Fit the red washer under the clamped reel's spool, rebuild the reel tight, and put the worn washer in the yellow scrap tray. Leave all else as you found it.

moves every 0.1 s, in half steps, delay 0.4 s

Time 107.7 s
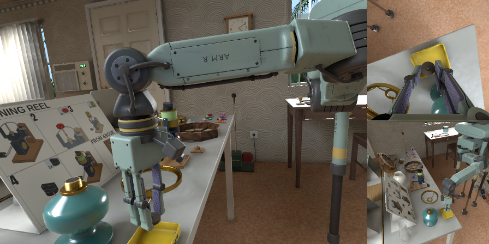C511 R481557345501600501447501415032e571493353

hold
hold
R500520500
R500540500
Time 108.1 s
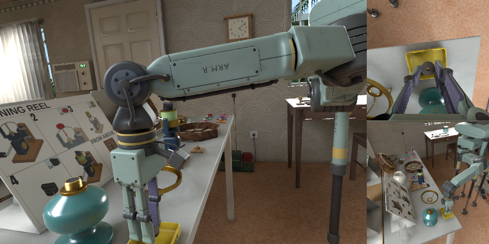C511 R481561343500600500462500408032e571495353

R500538500
R500522500
hold
hold
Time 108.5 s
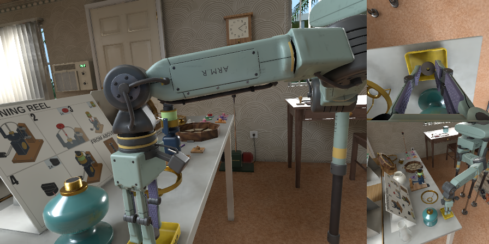C511 R481564343500600500462500408032e570495353

R500500500
hold
R500500500500500500511
hold
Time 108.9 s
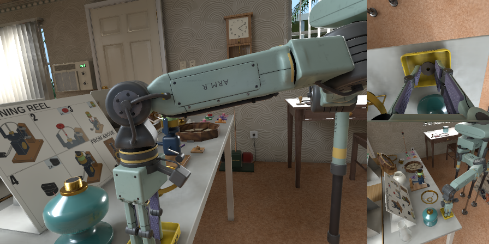C511 R481568343500600500462500408032e570498352

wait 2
R500496500
R500476500
R502452502
R515432509
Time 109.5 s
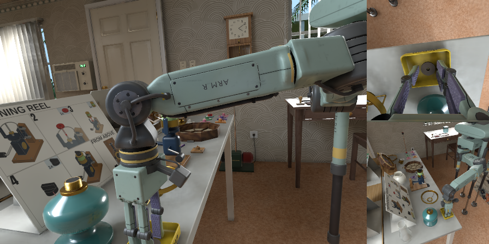C511 R481568343500600500462500408043e570498352

R530422517
R550432527
R565452535e566474483
R558472530e556496479
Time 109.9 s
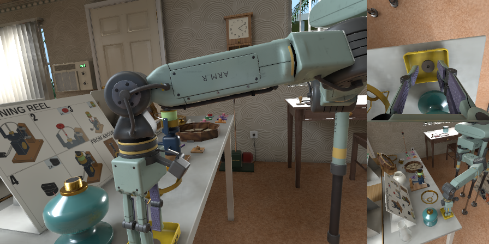C511 R481563343500600500462500408043e571495353

R537486520e535504486
R518496511
hold
hold
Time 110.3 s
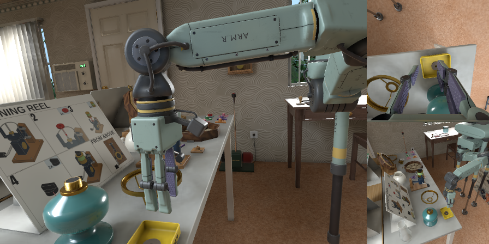C511 R491549349500600499462499408043e582486351

hold
hold
hold
hold
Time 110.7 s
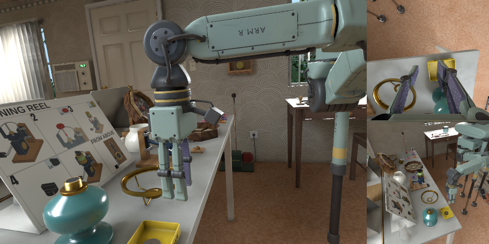C511 R496547352500600499462499408043e587487349

hold
hold
hold
hold
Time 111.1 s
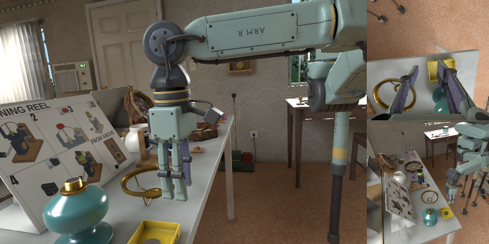C511 R496547352500600500462500408043e586487349

hold
hold
hold
hold
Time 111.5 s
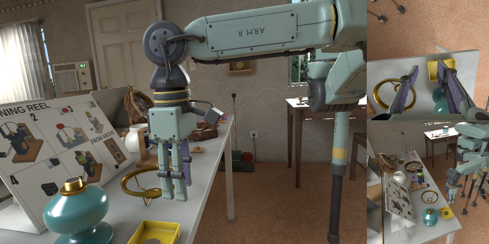C511 R496547352500600500462500408043e586487349

done
